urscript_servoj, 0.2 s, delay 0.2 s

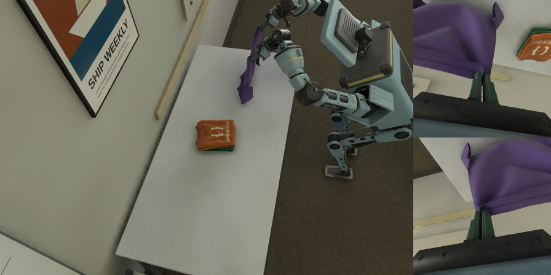R joints 152 18 -79 69 -105 90 -131, 689 -113 350, 65 1 -76, -1 100 0, 4. L joints 150 20 -77 70 73 -91 47, 691 131 349, 65 -1 -76, 1 100 0, 5. Torso joints 249. Base. Camera 455 1457 1638, 22 -51 -83, -96 -26 -10
servoj([2.6456, 0.3197, -1.3726, 1.2074, -1.8399, 1.5794, -2.2829]) # right
rq_move(247) # right
servoj([2.6214, 0.3562, -1.3361, 1.2275, 1.2758, -1.5950, 0.8232]) # left
rq_move(244) # left
set_torso([0.249])
set_base([0.000, 0.000, 0.0000])

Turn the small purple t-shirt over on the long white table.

servoj([2.6899, 0.2193, -1.3783, 0.9596, -1.9116, 1.4589, -2.4192]) # right
rq_move(255) # right
servoj([2.6590, 0.2614, -1.3235, 1.0031, 1.1833, -1.4736, 0.7032]) # left
rq_move(239) # left
